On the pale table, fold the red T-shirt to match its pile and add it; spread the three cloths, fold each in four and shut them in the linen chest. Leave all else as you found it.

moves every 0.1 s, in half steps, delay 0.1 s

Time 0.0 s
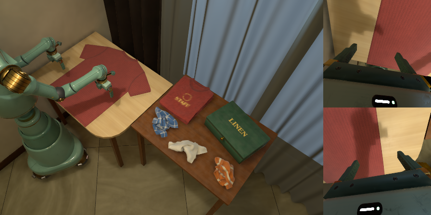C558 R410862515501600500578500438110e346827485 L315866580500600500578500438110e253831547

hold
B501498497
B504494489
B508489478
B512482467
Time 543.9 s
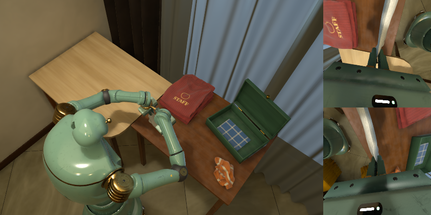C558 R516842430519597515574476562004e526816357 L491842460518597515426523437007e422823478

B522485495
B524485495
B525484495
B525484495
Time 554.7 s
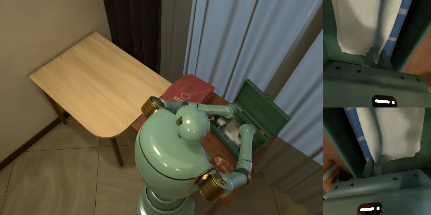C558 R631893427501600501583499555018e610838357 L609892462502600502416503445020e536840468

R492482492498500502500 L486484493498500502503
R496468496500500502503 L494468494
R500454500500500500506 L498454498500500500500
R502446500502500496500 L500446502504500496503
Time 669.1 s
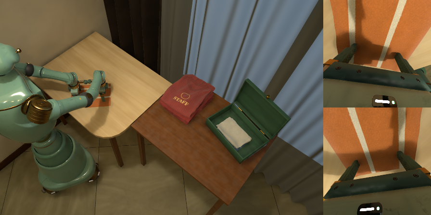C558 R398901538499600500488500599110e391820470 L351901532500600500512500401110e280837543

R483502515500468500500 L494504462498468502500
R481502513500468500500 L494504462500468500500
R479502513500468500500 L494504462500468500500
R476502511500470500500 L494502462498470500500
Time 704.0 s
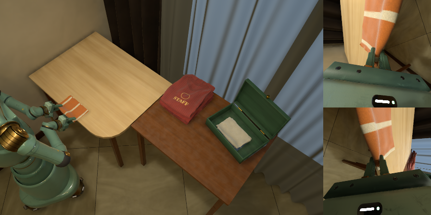C558 R352901483554558561538418543013e361855391 L323901511555557561462582457013e228855503

hold
hold
hold
R502492502498500502500 L500494500498500502500
R504484504496500504500e510494506 L500486500494500506500
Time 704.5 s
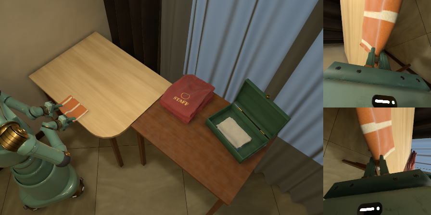C558 R352901483554558561539419544013e362855391 L323900511554558561462582457013e228855504

R506474506492500506500e514492509 L502476504490500508500
R508464510488500509500 L506466508488500511500
R511458514486500511500 L508460510488500511500
R513458513487500513500 L511458512486498511500
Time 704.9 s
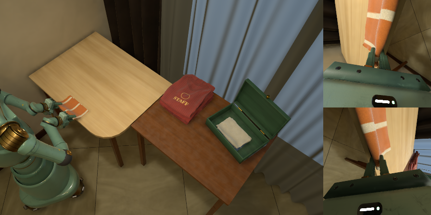C558 R354895485550565557543424549013e364853392 L324895512550565556456576451013e228854505

R515456515487502513500 L513456513485498513500
R517454517485502515500 L513454515485500515500
R519452521483500515500 L517452519483500517500e539494510
R519450523481500515500 L521450523483500517500e549492512
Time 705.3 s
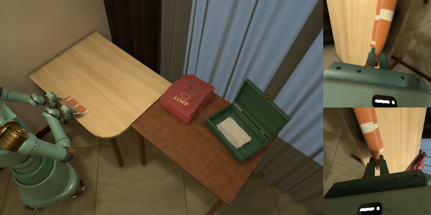C558 R357885488543576549550435556013e365852396 L327886515543576549450565443013e233854506

R521448523481500517500 L523448523481500517500
R521446525481500517500 L521446525481500517500
R519444523481500517500e501486558 L521444523483500517500
R517442519483500515500 L519442519483500515500
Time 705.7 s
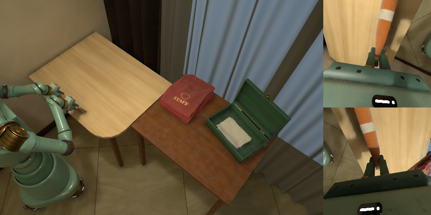C558 R362874494533587538557450565013e365850406 L332874520533587537442550435013e244853508

R515440515485502513500 L515440515485498513500
R511436514486500511500 L511436514489498513495e566482495
R509432512488500511500e522458551 L511434512488500511495e559468517
R509430512488500509500e558430545 L511430512488500511500e543444558
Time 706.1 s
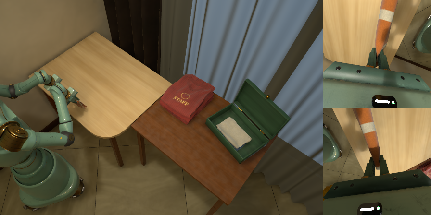C558 R365859497524593527562464570013e366844421 L335859524524594526438535430008e262848508

R508428510488500509500e580404540 L511426512490500510500e527410599
R506430508488500511500e580394530 L506430510490500510500e513390610
R504442504490500510500e561408521 L500442506490500508500e504402586
R502458500e541430512 L498458502490500504500e501428554
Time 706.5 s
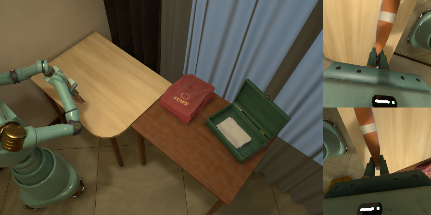C558 R366844500518596520564474572013e382823429 L337845526517596520436527428008e266828528

R502478498496502504500 L498480500494500502500
hold
R500500500500500500500
hold
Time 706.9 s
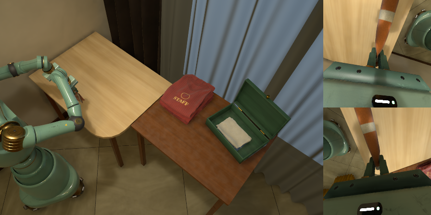C558 R367842499516597518565476572013e384818429 L337842526516597518436524427008e266823531

hold
hold
hold
B501496499
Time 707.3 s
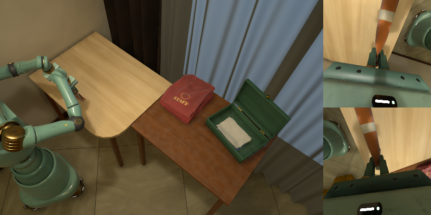C558 R367842499516597518565476572013e384818429 L337842526516597518436524427008e266823531

B504489498
B507482498
B510474497
R502500498 B512467495
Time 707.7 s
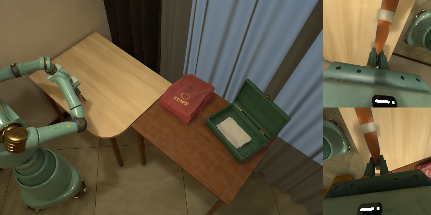C558 R374842496517597518565476572013e392818426 L345842523516597518435524428008e274823528

L502498498 B515460494
B517454494
B520448493
B522443492
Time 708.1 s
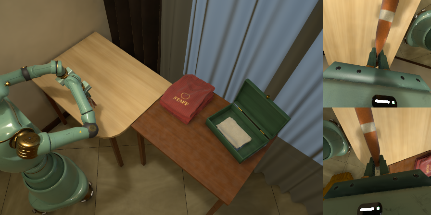C558 R392842488517597518566476571013e405818419 L363842515517597517434524429008e289823523

B523439491
B524437491
B524435491
B525433491
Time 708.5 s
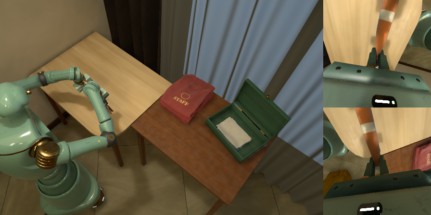C558 R424842472517597517568476569013e438818401 L396842501517597517432524431008e325823509

B525433491
B524435491
B524436491
B523439491
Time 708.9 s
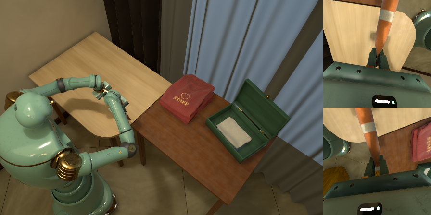C558 R451842459518597517570476567013e459818389 L423842488517597517430524433008e349823500

B522443492
B520447493
B518452493
B515459494
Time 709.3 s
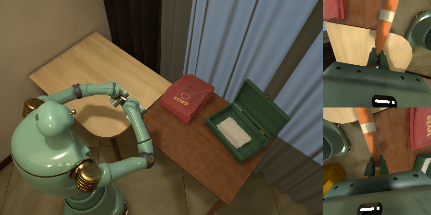C558 R478842444518597516572476565013e488818372 L451842473517597516428524434008e381823486

B513465495
B511472496
B508479497
B505487498
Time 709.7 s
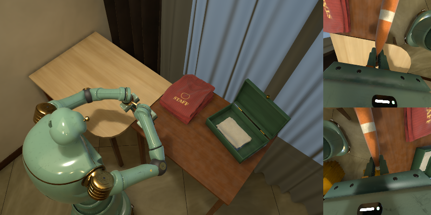C558 R490842437518597516572476564013e498818366 L464842467518597516428524435008e392823480

hold
B501498500
B502499500
B504498499
